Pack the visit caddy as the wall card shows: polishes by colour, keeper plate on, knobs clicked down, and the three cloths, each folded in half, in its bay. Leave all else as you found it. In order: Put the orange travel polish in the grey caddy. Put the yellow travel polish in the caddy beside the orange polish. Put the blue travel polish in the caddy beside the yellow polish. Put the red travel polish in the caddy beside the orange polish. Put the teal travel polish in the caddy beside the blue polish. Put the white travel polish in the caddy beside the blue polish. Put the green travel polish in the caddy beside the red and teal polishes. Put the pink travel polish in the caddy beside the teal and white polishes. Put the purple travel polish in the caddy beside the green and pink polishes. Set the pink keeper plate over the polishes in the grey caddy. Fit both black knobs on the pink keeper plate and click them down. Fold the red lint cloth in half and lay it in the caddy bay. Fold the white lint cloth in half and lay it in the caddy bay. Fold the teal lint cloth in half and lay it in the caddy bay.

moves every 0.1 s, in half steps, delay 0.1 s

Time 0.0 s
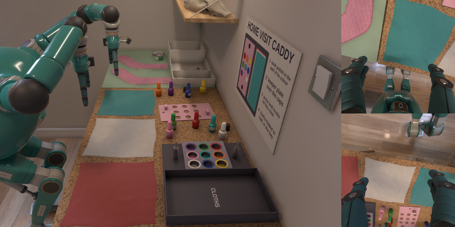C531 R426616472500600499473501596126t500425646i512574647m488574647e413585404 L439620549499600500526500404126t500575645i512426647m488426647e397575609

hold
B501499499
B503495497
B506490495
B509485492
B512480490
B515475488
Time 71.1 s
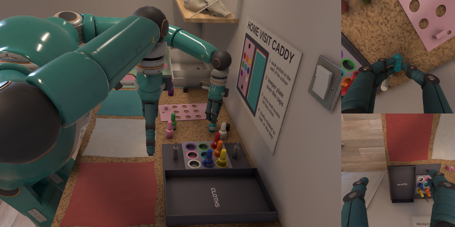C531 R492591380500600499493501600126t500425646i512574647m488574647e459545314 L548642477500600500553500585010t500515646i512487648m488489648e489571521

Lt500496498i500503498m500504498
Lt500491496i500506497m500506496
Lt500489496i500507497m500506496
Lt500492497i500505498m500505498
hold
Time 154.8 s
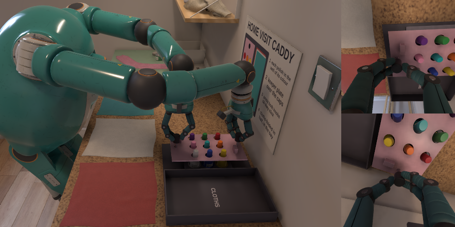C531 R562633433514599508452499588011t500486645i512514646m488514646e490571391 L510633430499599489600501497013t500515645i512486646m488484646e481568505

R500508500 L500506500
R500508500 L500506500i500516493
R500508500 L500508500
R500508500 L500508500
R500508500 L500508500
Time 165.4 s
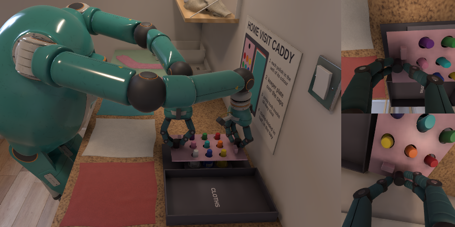C531 R562638433514599509452499588026t500478645i512521646m488521646e490573391 L510638431499599489600501497021t500519644i512482645m488480646e481571505

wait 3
Ri500499500
Rt500496500i500503500m500503500 Lt500503500i500497500m500497500
R500500500t500493500i500507500m500507500 L500496500t500509501i500492501m500493500
R501498502 L500488500i500492501m500493500
R501492502i500504500 L500476500t500507501i500493501
R498490501 L500464500
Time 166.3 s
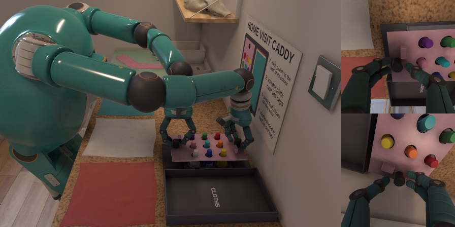C531 R562638433514599509452499588038t500472645i512528647m488527646e490573391 L510636431499599489600501497036t500527645i512474646m488473647e481569505

R497486499 L499460503
R498484501 L493466505
R498480501 L488476507500506500500
R498478501 L485486510502514499500
R498476501 L480494514504520499500
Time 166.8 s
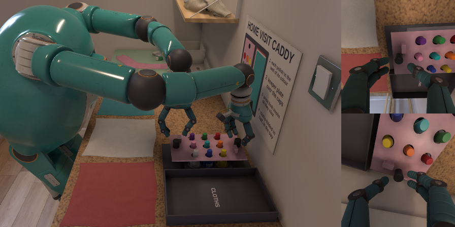C531 R562633433514599509452499588039t500471645i512528647m488528646e490570390 L508628432499599490600501492039t500529645i512472647m488473647e482564508

R496476501 L475496518506526498500
R494480502 L471498524506530498500
R491484505 L467500526506534498500
R488488509499502503500 L467502526506534500500
R486490509499506503500 L465502526506536500500
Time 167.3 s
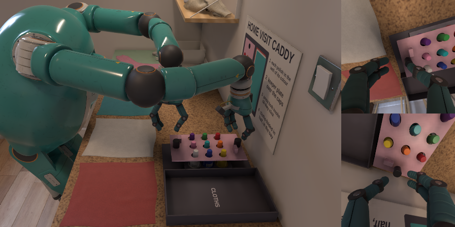C531 R560628434513599508453499588039t500471645i512528647m488528646e489568389 L500627438499600495593499465039t500529645i512472647m488472647e485563514

R483496513499508503500 L465502526506534498500
R482498515499508503500 L467502526506534498500
R479500519499508503500 L472500522506532498500
R476500520500510504500 L479500517504528499500
R472502522500512504500 L480500514502530499500
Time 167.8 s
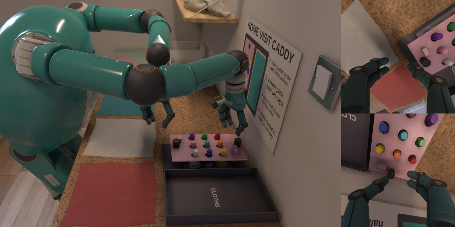C531 R555627438512599507459499591039t500471645i512528647m488528646e489567389 L492627444500600500580500440039t500529645i512472647m488472647e486561519

R471502524498514505500 L482502513501534502500
R467502526498514505500 L482502515501536502500
R466500528498514505500 L482502515500534500500
R464500529498514505500 L482500513500536500500
R465500531498514507500e504492509 L482500515500536500500
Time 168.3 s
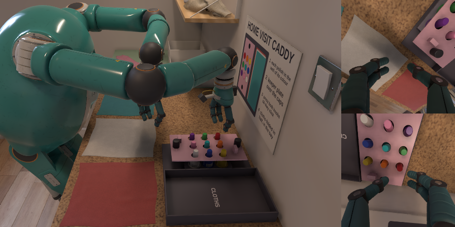C531 R545627445508600503472499596039t500471645i512528647m488528646e489567390 L487628449500600500554500416039t500529645i512472647m488472647e487561523

R468502527498514507500 L482500515500536500500
R471502524500514504500 L482502515500536500500
R471502524500512504500 L483502513501534502500
R474500521500510504500 L483500513501532502500
R477500519498510505500 L485500512500528500500
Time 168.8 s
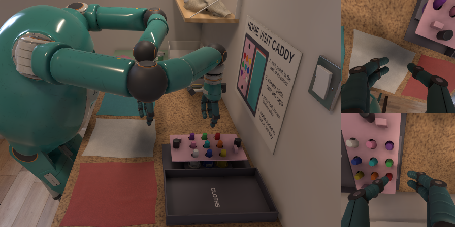C531 R537628452504600501484499599039t500471645i512528647m488528646e490566392 L482628452499600500525500403039t500529645i512472647m488472647e488561527

R479502517500510504500 L487502511500524500500
R480502516499508503500 L491502510500520500500
R483500513499506503500 L492502507502516499500
R485500512499506503500 L495500504502512499500
R489500511 L496500501500506500500
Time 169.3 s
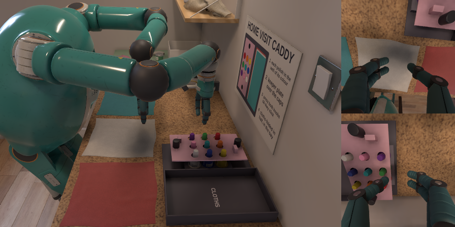C531 R533628456501600500491500600039t500471645i512528647m488528646e491567394 L480628455500600500508500400039t500529645i512472647m488472647e488561528

R490500508501504502500
R492500507501504502500
L500500500500502500500
R497500503
L500500500500500500500
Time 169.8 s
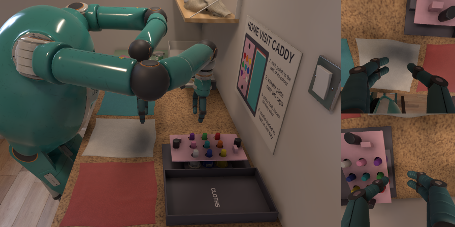C531 R530628457500600500494500600039t500471645i512528647m488528646e491567394 L480628455500600500506500400039t500529645i512472647m488472647e488561528

hold
hold
hold
B497496500
B493491500
B489486500
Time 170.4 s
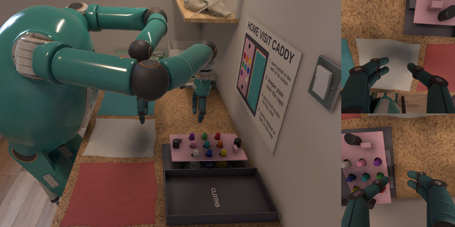C531 R530628456500600500494500600039t500471645i512528647m488528646e490567392 L479628454500600500506500400039t500529645i512472647m488472647e487561527

B486481499
B482477499
B479473499
B477470500
B475467499
